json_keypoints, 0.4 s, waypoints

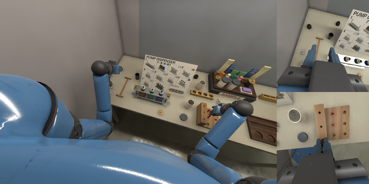R 484 -373 980, 26 1 -97, 6 -100 1, 8. L 543 312 1122, 71 2 -71, 4 -100 0, 38. Base. Head 18 58. Camera 96 21 1653, 50 16 -85, 31 -95 0
{"right": {"points": [453.2, -373.9, 1095.9, 483.1, -358.5, 979.8, 484.9, -386.6, 980.0]}, "left": {"points": [458.2, 309.7, 1207.1, 544.2, 283.7, 1122.5, 542.1, 341.3, 1122.4]}, "base": [0.0, 0.0, 0.000], "head": [0.310, 1.017]}

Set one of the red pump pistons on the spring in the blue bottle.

{"right": {"points": [484.0, -233.5, 1126.7, 515.2, -216.7, 1011.3, 519.0, -241.6, 1011.5]}, "left": {"points": [458.2, 310.0, 1207.1, 544.2, 283.9, 1122.5, 542.2, 341.5, 1122.3]}, "base": [0.0, 0.1, 0.000], "head": [0.308, 1.017]}
